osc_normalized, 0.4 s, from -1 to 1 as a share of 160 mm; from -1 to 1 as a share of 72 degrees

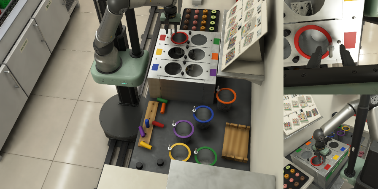R -159 353 242, 0 0 -100, 0 -100 0, 40. Base. Camera 1207 606 1501, -56 -21 -80, -21 97 -11

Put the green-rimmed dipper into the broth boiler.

[0.075, 0.024, 0.224, 0.000, 0.000, 0.000, 0.27, 0.000, 0.000, 0.000]
